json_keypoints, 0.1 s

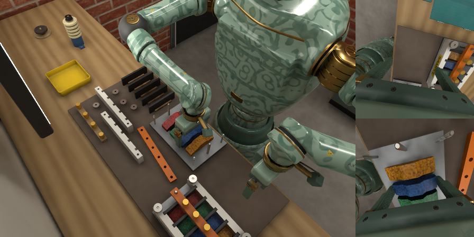R 402 13 844, 0 0 -100, 100 0 0, 105. L 403 282 956, 0 0 -100, 100 -1 0, 110. Base. Camera 737 325 1597, -37 -43 -82, -76 65 1
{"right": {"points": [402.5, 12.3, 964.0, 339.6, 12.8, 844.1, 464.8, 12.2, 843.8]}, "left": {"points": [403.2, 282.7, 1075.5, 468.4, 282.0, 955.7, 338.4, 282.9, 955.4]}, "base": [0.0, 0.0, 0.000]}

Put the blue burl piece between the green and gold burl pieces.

{"right": {"points": [403.0, 12.4, 963.5, 337.6, 12.9, 843.7, 467.6, 12.4, 843.3]}, "left": {"points": [403.3, 282.5, 1075.5, 468.5, 281.9, 955.6, 338.5, 282.8, 955.4]}, "base": [-0.1, 0.0, 0.000]}
